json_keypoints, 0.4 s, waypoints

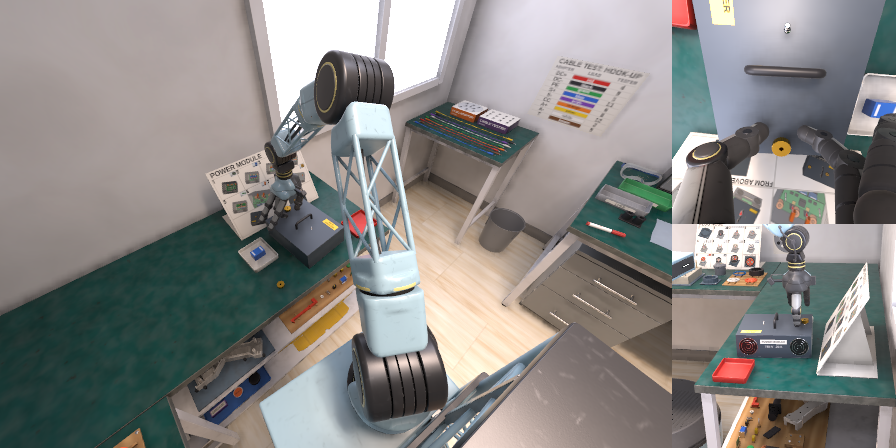R 768 -119 113, 1 0 -100, -22 98 0, 38, tips 0 -32 175, 30 122 159, 0 29 178, -30 122 159. Camera 7 158 861, 57 -38 -73, -55 -83 0
{"arm": {"points": [767.5, -119.1, 232.9, 774.4, -147.4, 113.0, 761.8, -91.1, 112.9], "thumb": [0.0, -32.5, 175.4], "index": [30.3, 122.1, 159.3], "middle": [0.0, 28.5, 177.8], "ring": [-30.3, 122.1, 159.3]}}

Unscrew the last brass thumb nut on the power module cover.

{"arm": {"points": [784.8, -97.0, 234.3, 791.6, -126.8, 114.4, 778.5, -68.1, 114.2], "thumb": [0.0, -32.0, 175.3], "index": [30.3, 125.3, 156.4], "middle": [0.0, 29.9, 177.9], "ring": [-30.3, 125.3, 156.3]}}
